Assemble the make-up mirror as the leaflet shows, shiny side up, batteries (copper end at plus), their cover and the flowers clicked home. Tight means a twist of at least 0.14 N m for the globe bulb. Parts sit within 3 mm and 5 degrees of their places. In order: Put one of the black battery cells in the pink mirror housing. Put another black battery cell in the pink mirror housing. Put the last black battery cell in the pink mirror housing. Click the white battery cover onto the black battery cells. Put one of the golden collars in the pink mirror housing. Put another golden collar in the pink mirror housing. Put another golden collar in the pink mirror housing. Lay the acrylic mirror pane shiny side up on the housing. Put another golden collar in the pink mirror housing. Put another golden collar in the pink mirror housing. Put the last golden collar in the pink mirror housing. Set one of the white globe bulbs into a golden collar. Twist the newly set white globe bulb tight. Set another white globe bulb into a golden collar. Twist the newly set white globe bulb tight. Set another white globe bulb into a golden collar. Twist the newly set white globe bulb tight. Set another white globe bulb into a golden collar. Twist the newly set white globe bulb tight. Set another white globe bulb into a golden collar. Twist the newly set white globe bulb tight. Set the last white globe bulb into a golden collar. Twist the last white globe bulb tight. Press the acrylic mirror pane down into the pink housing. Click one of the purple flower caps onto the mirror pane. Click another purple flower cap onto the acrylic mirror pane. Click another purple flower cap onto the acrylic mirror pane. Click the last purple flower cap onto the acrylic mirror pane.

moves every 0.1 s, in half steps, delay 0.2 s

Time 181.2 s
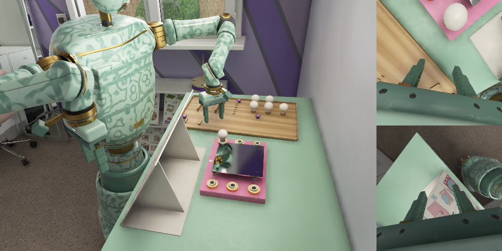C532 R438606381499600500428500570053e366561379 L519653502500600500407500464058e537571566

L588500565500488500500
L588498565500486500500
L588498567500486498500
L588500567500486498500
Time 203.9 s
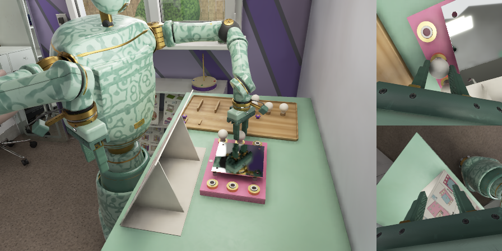C532 R438606381499600500428500570053e366562379 L541659475500600500425500434038e538572541

L498498500500612498500
L498498500498612498500
L498498500498612496500e498486492
L498498500498612496500
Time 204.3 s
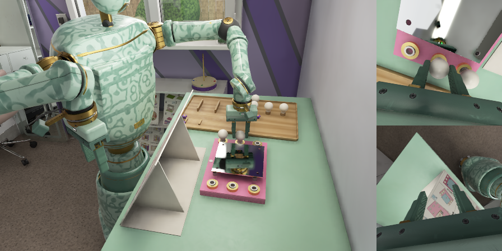C532 R438606381499600500428500570053e366562379 L541659475499600500402499520038e537570540

L498498500498614496500
L498498500498610496500
L498498498498590496500
L498498498498566498500
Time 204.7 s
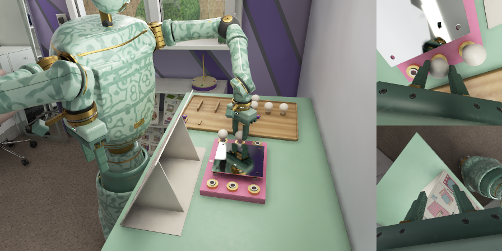C532 R438606381499600500428500570053e366561379 L541659475499600501448499585038e537568539

L500498498498536500500
L500498498498514500500
hold
hold
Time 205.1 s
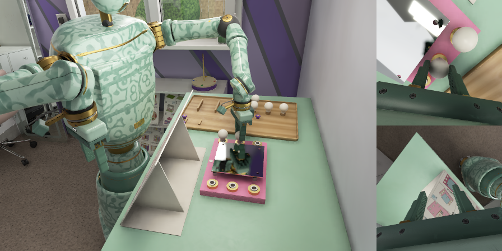C532 R438606381499600500428500570053e366561379 L541659475500600501484499599038e537567538

L500498498498512500500
L500498498498522500500
L498498498498528498500
L498498498498528498500
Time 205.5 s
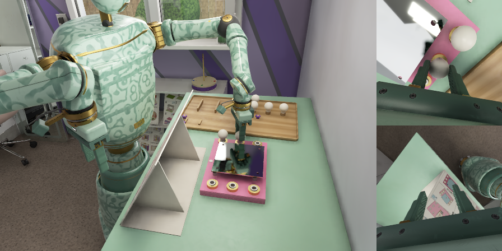C532 R438606381499600500428500570053e366561379 L541659475500600501490499600038e537567538

L498498498498528500500
L500498498498528500500
L500498500500494500500
hold
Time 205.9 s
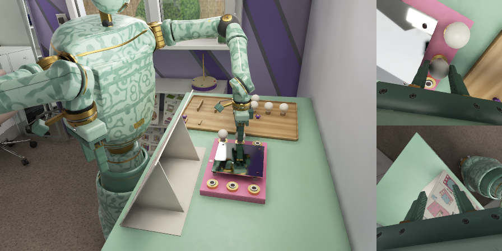C532 R438606381499600500428500570053e366561379 L540659475500600501509499600039e537566538

hold
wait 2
L502500500500496498512
L502496500
L500478500
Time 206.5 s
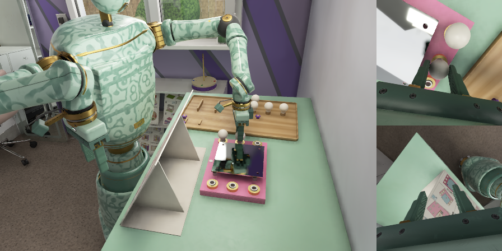C532 R438606381499600500428500570053e366561379 L540659475500600501505500600038e537566538

L498458502
L500448508
L507450520500494500500
L517462548500480500500
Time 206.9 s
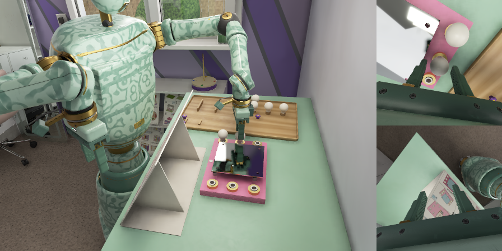C532 R438606381499600500428500570053e366561379 L540655475501600500504500600050e537564539

L528478575500460502508
L535488593500436502500
L539494597500420502500e497510600
L539498601500412502500e493520598
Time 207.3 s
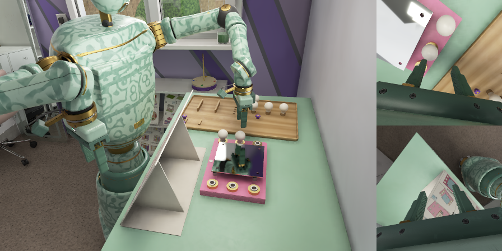C532 R438606381499600500428500570053e366561379 L544647484500600500489500599058e537559549

L539500601502410502500
L539500601502410500500e481524591
L539500601502408500500e477530587
L539500603500408502500
